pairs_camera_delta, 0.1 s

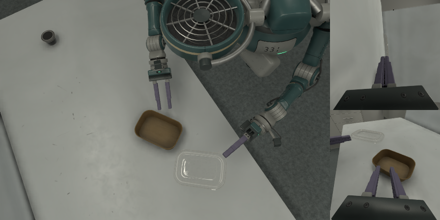R -2 -15 1030, 14 98 14, -98 12 13, 28. L 212 151 951, -77 63 -9, -15 -32 -93, 0. Camera 1032, -8 -38 -92

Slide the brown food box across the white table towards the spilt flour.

R: position x=-28 y=-2 z=+1 rotation rx=+5.1 ry=+5.0 rz=+6.5 | L: position x=+9 y=+11 z=+9 rotation rx=+0.3 ry=-0.1 rz=-1.3
